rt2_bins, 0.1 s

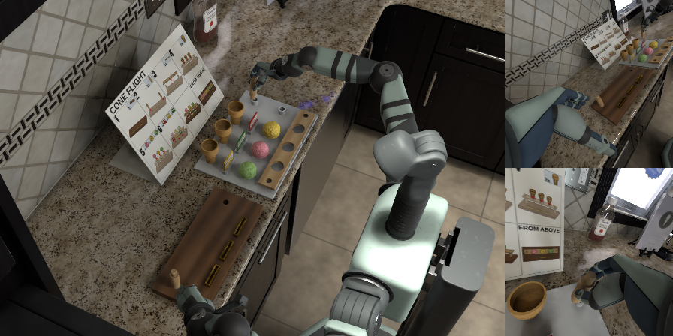R 636 -461 120, 35 29 -89, 65 -76 1, 17, tips 13 25 104, 18 54 105, 3 55 105, -10 49 102. L 382 330 259, -14 -39 -91, -94 33 0, 81, tips 13 10 103, 18 -89 104, 3 -90 105, -11 -90 102. Base. Camera 64 819 1506, 25 -56 -79, -90 -43 2

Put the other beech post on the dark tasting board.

0 125 141 139 128 128 132 247 128 128 128 128 128 128 128 128 128 128 128 128 128 128 128 128 128 128 0 128 128 128 128 128 128 128 128 128 128 128 128 128 128 128
